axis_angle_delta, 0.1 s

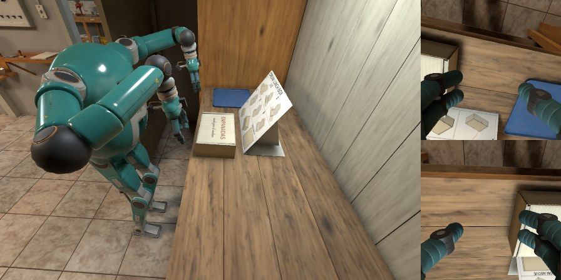R 380 -218 198, 20 8 -98, -12 99 6, 59, tips 0 -39 146, 12 38 147, -12 37 147. L 377 213 194, 16 4 -99, -18 98 1, 59, tips 0 38 146, 12 -38 147, -12 -38 147. Base. Camera 510 -752 599, -4 78 -62, 100 7 2

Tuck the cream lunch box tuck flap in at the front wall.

done
